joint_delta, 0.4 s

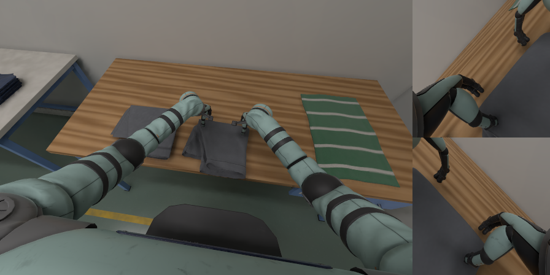R joints 39 11 -31 64 32 -70 58, 566 -91 840, -6 8 -99, 100 0 -6, 54, tips 13 6 105, 18 73 105, 3 73 105. L joints 44 11 -31 55 41 -61 37, 587 84 841, -8 -6 -100, -97 22 6, 54, tips 13 -6 105, 18 -72 105, 3 -73 105. Torso joints 354. Base. Head 8 55. Camera 81 10 1472, 54 8 -84, 14 -99 0

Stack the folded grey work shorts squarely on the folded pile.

R510490493448492537487501t500500500i500500500m500500500 L511485492443486539485501t500500500i500500500m500500500 B500500500
